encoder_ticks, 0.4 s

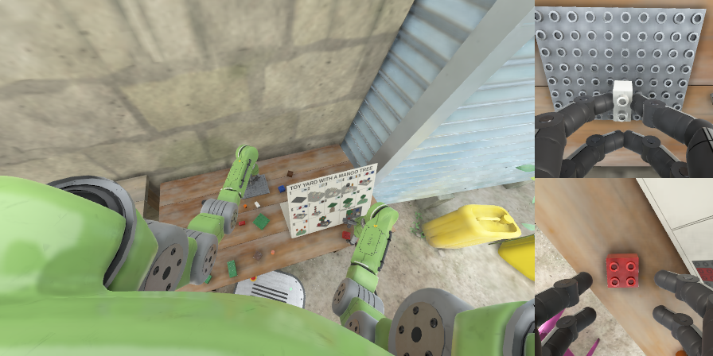R joints 19 -11 26 75 144 110 127, 414 -314 42, 0 0 -100, 100 -4 0, 54, tips 18 -35 146, 18 35 147, -18 35 147, -18 -35 147. L joints 3 13 24 48 23 -91 -37, 585 242 55, 14 7 -99, -48 88 -1, 9, tips 18 11 146, 18 -14 146, -18 -5 143, -18 5 143. Torso joints 779. Base. Camera 102 18 891, 51 14 -85, 25 -97 0
2268,1921,2349,2906,3690,3304,3497,54,18,-35,146,18,35,147,-18,35,147,-18,-35,147,2085,2194,2320,2594,2313,1013,1624,9,18,11,146,18,-14,146,-18,-5,143,-18,5,143,779,0,0,2048

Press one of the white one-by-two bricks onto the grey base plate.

2268,1921,2349,2906,3690,3304,3497,54,18,-36,147,18,35,147,-18,35,147,-18,-35,147,2090,2228,2284,2560,2289,1069,1608,0,18,-15,130,18,24,122,-18,22,125,-18,-23,124,779,0,0,2048
